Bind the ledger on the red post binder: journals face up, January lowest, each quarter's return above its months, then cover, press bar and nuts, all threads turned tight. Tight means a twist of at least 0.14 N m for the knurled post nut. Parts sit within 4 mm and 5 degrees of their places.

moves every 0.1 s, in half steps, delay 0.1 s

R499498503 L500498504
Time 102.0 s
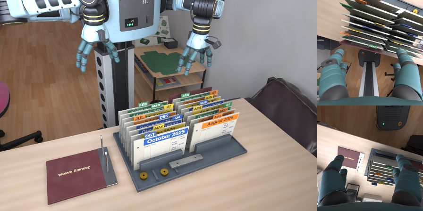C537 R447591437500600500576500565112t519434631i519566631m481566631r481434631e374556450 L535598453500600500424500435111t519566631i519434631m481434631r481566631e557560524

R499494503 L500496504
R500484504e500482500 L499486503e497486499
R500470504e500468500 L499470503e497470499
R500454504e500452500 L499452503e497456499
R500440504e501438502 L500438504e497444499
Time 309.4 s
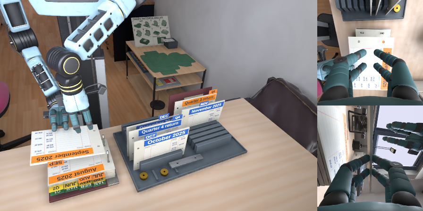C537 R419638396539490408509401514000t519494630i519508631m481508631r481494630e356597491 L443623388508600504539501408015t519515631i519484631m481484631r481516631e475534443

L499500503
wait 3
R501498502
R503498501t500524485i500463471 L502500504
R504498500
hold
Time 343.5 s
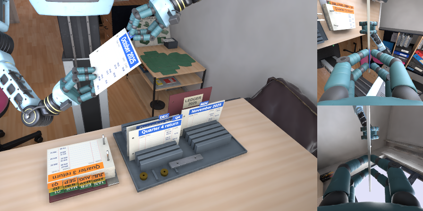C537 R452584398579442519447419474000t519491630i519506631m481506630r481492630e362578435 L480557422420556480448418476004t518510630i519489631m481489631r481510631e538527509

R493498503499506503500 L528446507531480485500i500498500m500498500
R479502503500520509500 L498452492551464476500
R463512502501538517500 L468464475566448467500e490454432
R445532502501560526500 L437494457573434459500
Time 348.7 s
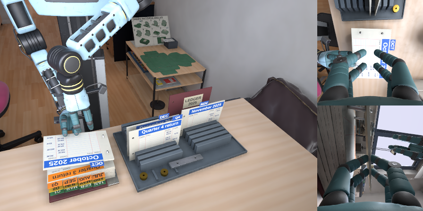C537 R426645398538488408507402516000t519491629i519506631m481506630r481492630e367597486 L444621387508600503539499408015t518516631i519484631m481484631r481516631e478535444

R501518502509502505500 L552456531501500502500
R501520502511502504500 L593474551
R502518504509502505500 L627488568499498503500
L654496582500498504500
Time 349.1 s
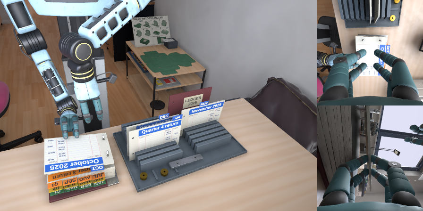C537 R426649398537493407509401511000t519491629i519506631m481506630r481492630e367597486 L453615392508600502539499408015t518516631i519484631m481484631r481516631e488528446

R502504504503500501500 L666498589500498504500e640464582
L671498594500498504500e642484603
L672498596500498504500e634500620
L672500596e623520634
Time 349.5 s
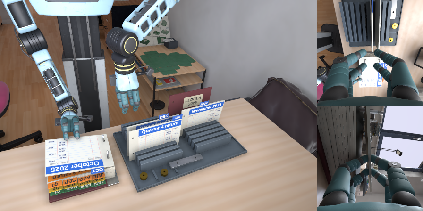C537 R426650398537496407510401509000t519491629i519506631m481506630r481492630e368597486 L480614406505600501540499408015t518516631i519484631m481484631r481516631e512522458

L673500595501498502500e605526643
L673502595501498502500e588534649
Re498500492 L673500595501498502500e568528647
L676502596501498502500e547522637
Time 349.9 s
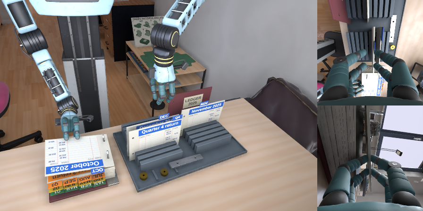C537 R426650398537496407510401509000t519491629i519506631m481506630r481492630e368597486 L508614421502600501541500409015t518516631i519484631m481484631r481516631e531525481

L673504595501498502500e531516627
L662514589499498503500
L644526580
L611538561500498500500
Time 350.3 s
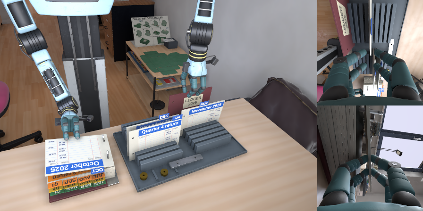C537 R426650398537496407511401509000t519491629i519506631m481506630r481492630e367597486 L535615435500600500542500409015t518516631i519484631m481484631r481516631e538528503

L575544542
L540536523
L517526512
L505514506
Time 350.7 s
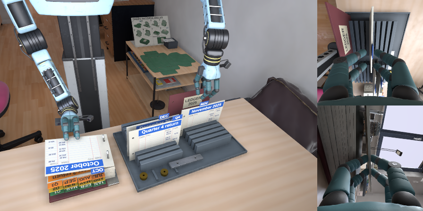C537 R426650398537496407511401509000t519491629i519506631m481506630r481492630e367597485 L548622441500600500542500409015t518516631i519484631m481484631r481516631e538531509

hold
L499502503500500500500
hold
hold
hold
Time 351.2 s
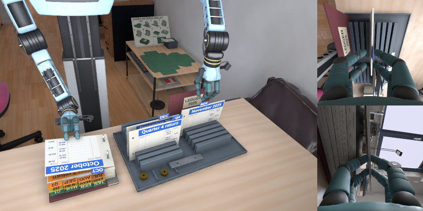C537 R426650398537496407511401509000t519491629i519506631m481506630r481492630e367597485 L548623442500600500542500409015t518516631i519484631m481484631r481516631e538531508

hold
hold
Rt500520489i500465471 L496496502
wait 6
Rt500511495i500480488m500480488r500519489 L498504496t500497499i500503499m500504499r500496499
Rt500501500i500501500m500500499r500501500 L500512491t500489496i500515494m500516494r500484494
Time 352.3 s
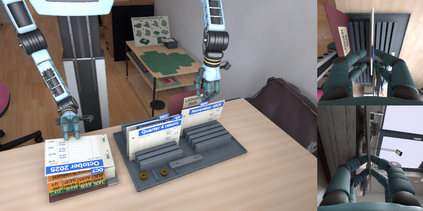C537 R426650398537496407511401509000t518491629i519506631m481506630r481492630e367597485 L548623442500600500542500409015t518516631i519484631m481484631r481516631e538531508

R496500502t500498500i500502500m500502500r500498500 L500528491t500497499i500504499m500504499r500496499
R492500502t500496500i500504500m500504500r500496500 L501542493t500490496i500515494m500516493r500484493
R474500506t500496500m500503500r500496500 L498544496t500502502i500496503m500496503r500504503
R453498509i500502500 L499536498t500497499i500505499m500506498r500494498
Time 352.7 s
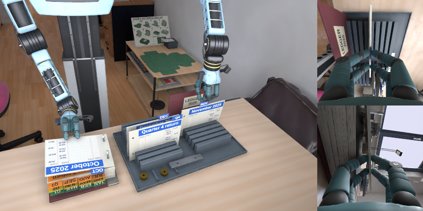C537 R426650399537496407510401509004t518489630i519509631m481509631r481489631e367597485 L548627440500600500542501409000t518509629i519493628m481493628r481507628e538532505

R435498513t500501500i500501499r500499499 L497522504
R434498514t500501500 Lt500498499i500504498m500505498
R446498512r500501499 Li500504498
R464500508t500499500i500504500m500503500r500501500 Lr500494498
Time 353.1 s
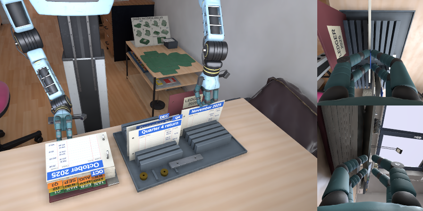C537 R418650400537496407510401509007t518487630i519511631m481512631r481485630e360597490 L548631440500600500542500409000t518508629i519493629m481494629r481508629e537533502

Rt500498501m500504500r500499501 Lt500499500i500503499
Rt500497501i500504501 Lm500503499
hold
Rr500499500 Li500502499r500495498
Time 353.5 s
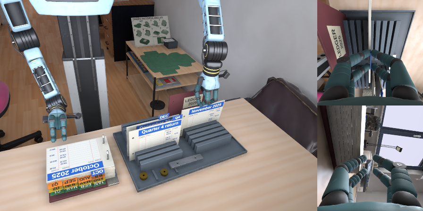C537 R413650401537496407510401509012t518486631i519514631m481515631r481485631e357597491 L548632440500600500542500409000t518508629i519493628m481494629r481508629e537533502

Ri500501500 Lt500499500m500502500r500496499
Lt501500500i500501500r500497499
Lt500501500m500501500
Li500500501r500498499
R496500502 L498500501t500501500m500500499
Li500499500r500499499
Lt500499500i500501499m500502499r500498499
Lt500502502i500496502m500495502r500504502
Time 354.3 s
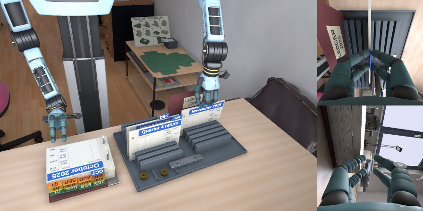C537 R413650401537495407510401509015t518485631i519516631m481516631r481484631e357597491 L549632440500600500542500409001t519510629i519492629m481492629r481508629e537533502

Li500495503m500495503r500505503
Lm500494503
Li500498501m500498501r500502501
Rt500497500i500503500m500503500r500497500 Lt500497500i500503500m500503500r500497500
R498484501t500494500i500505500m500505500r500495500 Lt500494499i500507499m500507499r500493499
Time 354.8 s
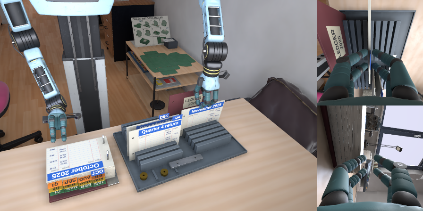C537 R413650401537495407510401509015t518484631i519516631m481516631r481484631e357597491 L549632440500600500542500409007t519512631i519488632m481487632r481512632e537533502

R498464501t500495500m500505500
R500446500499496498500 Lt500495500i500506500m500506500r500494500
R502436499498492496500 Lt500494497i500511495m500510495r500490495
R506438499499488494500 Lt500484491i500525485m500524485r500476485
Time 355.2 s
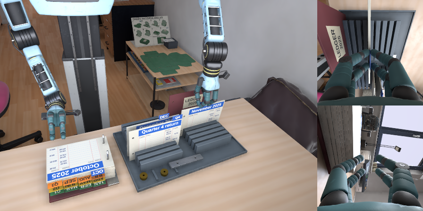C537 R413644401538496408510401509025t518479631i519520631m481520631r481480631e355596495 L549632440500600500542500409000t519507632i519492632m481492632r481507632e537533502

R511450499498482492500 Lt500476484i500536472m500535473r500465473
R514458498498476487500 L498496501t500476484i500535472m500535473r500465473
R518460496498470486500 L498490501
R522456494498464481500 L498466501t500477485m500534474
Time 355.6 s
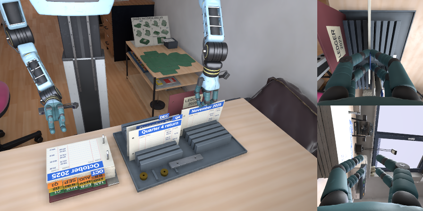C537 R416636401547493412504401510025t518479631i519521631m481521631r481479631e349596497 L549632440500600500542500409000t519505630i519494631m481494630r481506631e537533502

R526450494497460479500 L496436502
R530444493496454478500 L496394502
R534436493497446475500 L498354501
R539430493496440473500 L498324501
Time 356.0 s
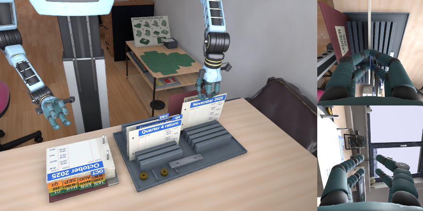C537 R421628400565485425490401511025t518479631i519521631m481521631r481479631e339596488 L549621440500600500542500409000t519505630i519494631m481494630r481506631e538531506

R542424491497436470500 L498310501
R545422488497432470500 L495318503501502502500
R547420487496430469500 L492338502502504504500
R547420487496430469500 L475378494498516510500
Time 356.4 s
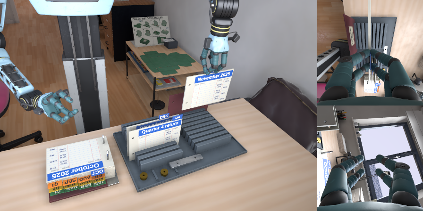C537 R429615399583472452471405505025t518479631i519521631m481521631r481479631e332592469 L548592440500600499542499409000t519505630i519494631m481494630r481506631e538528515

R546422489497432470500 L452416483495534518500
R544428490496436473500 L418452468486558531500
R540432490495442476500 L388476456478580542500
R536440492496448478500 L369484447468592549500e499490465
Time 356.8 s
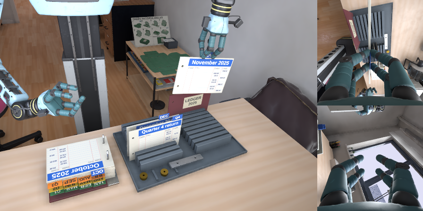C537 R437603397589456485455411493025t518479631i519521631m481521631r481479631e337587450 L540578436488599496522499402000t519505630i519494631m481494630r481506631e538526515

R532446494497454479500 L359480441458598551500e500490462
R529452495499460483500 L354468439447598552500e499492465
R523458498498466486500 L352454440439596549500e497490457
R519466498498474487500 L352442440429590547500
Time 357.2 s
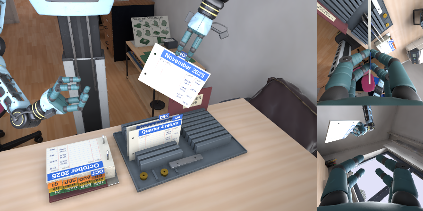C537 R443594396584447508449416481025t518479631i519521631m481521631r481479631e350583440 L517575426457590489471475407000t519505630i519494631m481494630r481506631e538525510

R513472498499480489500 L352432440422584546500
R509480500498486492500 L360434442420574542500
R504488500500490496500 L373442447423564539500
R501492502 L402456460439546529500
